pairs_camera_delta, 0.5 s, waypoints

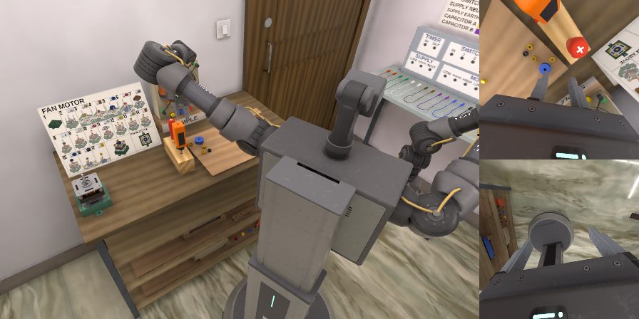R 560 145 1118, -3 74 68, 81 41 -42, 110. L -250 -195 1321, -3 74 67, -91 -29 28, 38. Base. Camera 1762, 2 -74 -67

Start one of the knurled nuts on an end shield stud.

R: position x=+0 y=+0 z=+0 | L: position x=+21 y=+93 z=+85 rotation rx=+0.6 ry=-17.3 rz=-16.0 | base forward=+0 left=+0 turn_left=+0.0
